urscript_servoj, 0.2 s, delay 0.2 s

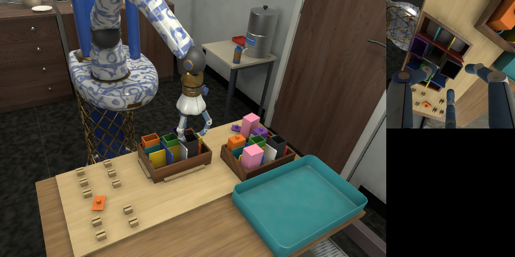R joints 5 36 28 104 -24 44 35, 508 130 166, 3 0 -100, 100 1 3, 64, tips 0 -39 146, 35 20 146, -36 20 146. Torso joints 585. Base. Camera 1154 -259 758, -67 42 -61, 49 87 6
servoj([0.0865, 0.6251, 0.4895, 1.8188, -0.4226, 0.7760, 0.6136])
rq_move(140)
set_thumb([0.000, -0.039, 0.146])
set_index([0.035, 0.020, 0.146])
set_middle([-0.036, 0.020, 0.146])
set_torso([0.585])
set_base([0.000, 0.000, 0.0000])

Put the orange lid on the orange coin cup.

servoj([0.1508, 0.4410, 0.3362, 2.1148, -0.5977, 0.3717, 0.6495])
rq_move(139)
set_thumb([0.000, -0.041, 0.146])
set_middle([-0.035, 0.021, 0.146])
